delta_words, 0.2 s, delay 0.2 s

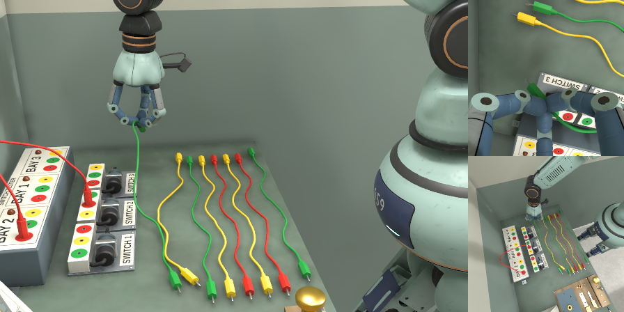R -182 373 946, -7 100 3, -10 2 -99, 1, tips 0 -8 130, 9 3 133, -8 3 133. Base. Camera 483, 0 42 91, 100 0 0

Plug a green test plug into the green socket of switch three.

R left 26 up 16 near 33 tipnear 16 cw 4 tipleft 3 close 1t500504498i488496492m512495492 B500500500
